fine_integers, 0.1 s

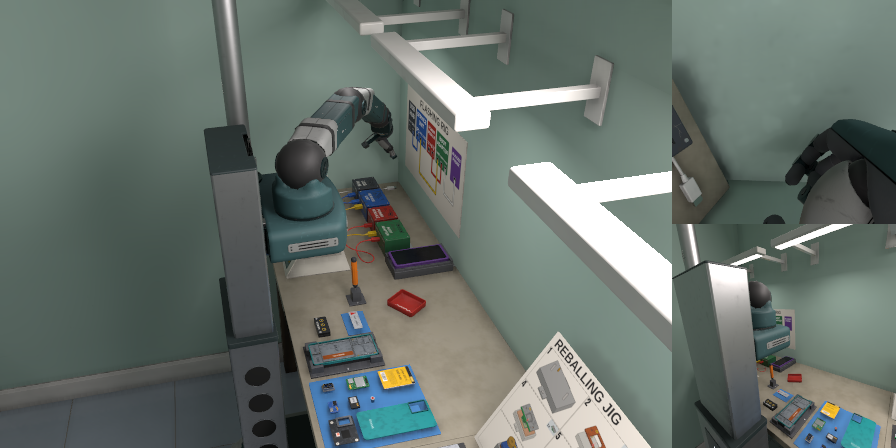R 486 671 139, 47 -3 -88, -4 100 -6, 19, tips 17 23 106, 17 71 108, 6 44 74. Base. Camera -139 -1260 1095, 18 83 -52, 97 -23 -3
48637,67111,13947,-711,26525,-666,1948,1696,2295,10623,1672,7121,10763,598,4366,7416,0,0,0

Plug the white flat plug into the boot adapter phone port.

48637,67128,11396,-703,26517,-664,1989,1743,2257,10651,1723,7187,10803,599,4367,7428,1,0,-2
